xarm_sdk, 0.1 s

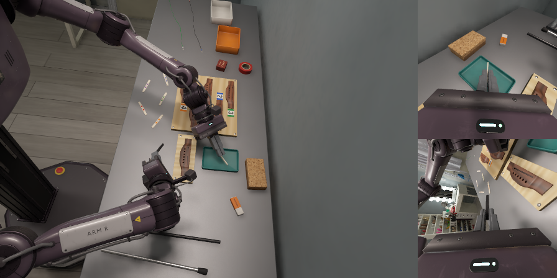R 493 -35 904, -24 87 -43, 48 -27 -83, 7. L 700 46 842, 51 -64 -57, -79 -62 -1, 2. Camera 594 -471 1675, 6 56 -82, 99 5 11
right.set_servo_cartesian([493.3, -35.0, 904.1, -117.0, -20.4, 25.7])
right.set_gripper_position(54)
left.set_servo_cartesian([699.9, 45.7, 841.6, -179.4, -55.3, -52.2])
left.set_gripper_position(15)

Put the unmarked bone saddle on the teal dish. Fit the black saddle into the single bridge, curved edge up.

right.set_servo_cartesian([500.4, -33.0, 908.8, -114.5, -15.3, 22.4])
right.set_gripper_position(2)
left.set_servo_cartesian([700.2, 45.5, 841.5, -179.5, -55.3, -52.2])
left.set_gripper_position(0)
